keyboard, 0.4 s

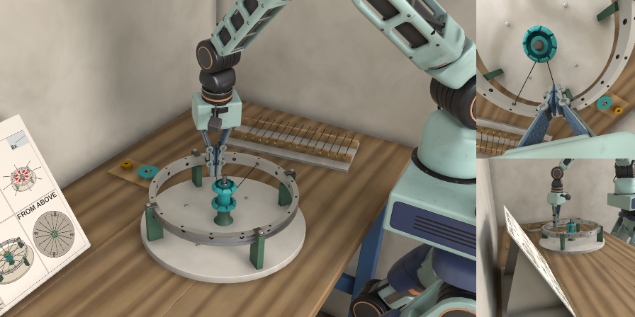R -33 657 1056, -2 100 9, -97 0 -25, 0. Base. Camera 752, 2 51 86, 100 -3 0

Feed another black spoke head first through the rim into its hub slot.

> d2 f6 s7 i4 j1 x1
